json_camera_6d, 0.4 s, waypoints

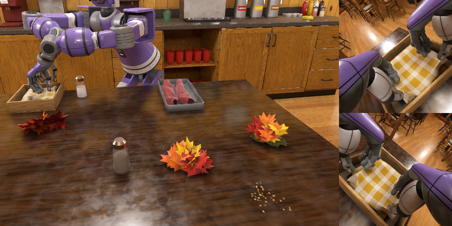R -584 -159 1287, 14 91 38, -89 28 -36, 20, tips 15 29 124, 21 64 125, 4 64 125, -13 65 122. L -562 -110 1188, 11 85 52, 99 -7 -9, 20, tips 15 -29 124, 21 -64 125, 4 -64 126, -12 -65 122. Base. Camera 1258, 0 -90 -44
{"right": {"position": [-0.584, -0.159, 1.287], "rotation": [0.435, 0.287, -0.853, -0.890, 0.283, -0.358], "gripper": 0.020, "thumb": [0.015, 0.029, 0.124], "index": [0.021, 0.064, 0.125], "middle": [0.004, 0.064, 0.125], "ring": [-0.013, 0.065, 0.122]}, "left": {"position": [-0.562, -0.110, 1.188], "rotation": [0.044, -0.528, 0.848, 0.993, -0.069, -0.095], "gripper": 0.020, "thumb": [0.015, -0.029, 0.124], "index": [0.021, -0.064, 0.125], "middle": [0.004, -0.064, 0.126], "ring": [-0.012, -0.065, 0.122]}, "base": [0.000, 0.000, 0.000]}

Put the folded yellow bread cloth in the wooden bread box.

{"right": {"position": [-0.587, -0.196, 1.269], "rotation": [0.446, 0.314, -0.838, -0.894, 0.193, -0.403], "gripper": 0.031, "thumb": [0.015, 0.024, 0.124], "index": [0.021, 0.070, 0.125], "middle": [0.004, 0.070, 0.125], "ring": [-0.013, 0.070, 0.122]}, "left": {"position": [-0.565, -0.148, 1.170], "rotation": [0.052, -0.509, 0.859, 0.999, 0.021, -0.048], "gripper": 0.031, "thumb": [0.015, -0.024, 0.124], "index": [0.021, -0.069, 0.125], "middle": [0.004, -0.070, 0.126], "ring": [-0.012, -0.070, 0.122]}, "base": [0.000, -0.001, 0.000]}
